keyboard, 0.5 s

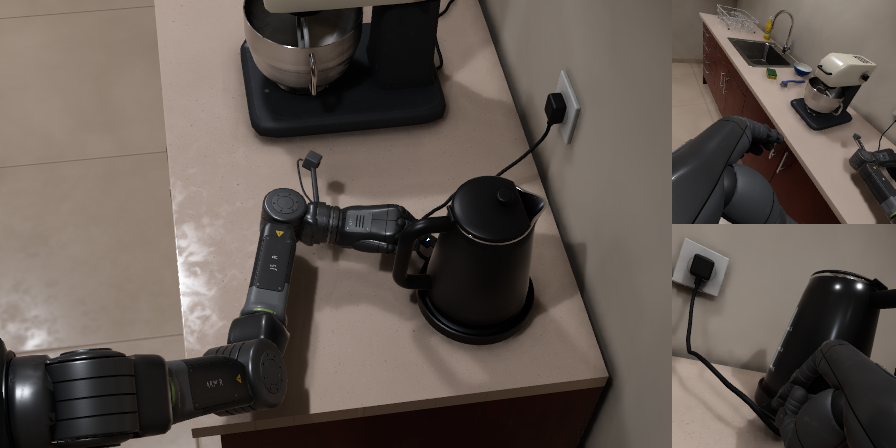R 175 1405 1066, 75 65 13, 65 -69 -31, 0, tips 21 44 80, 17 49 125, 6 44 74, -10 40 66, -22 39 60. L -538 1060 926, 79 60 -9, -9 -2 -100, 96, tips 15 12 123, 21 -106 124, 4 -106 125, -13 -107 122, -28 -104 102. Camera 1445, 2 79 61, 100 -3 0

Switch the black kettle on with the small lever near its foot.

R> a35 r48 w15 index 0 0 1
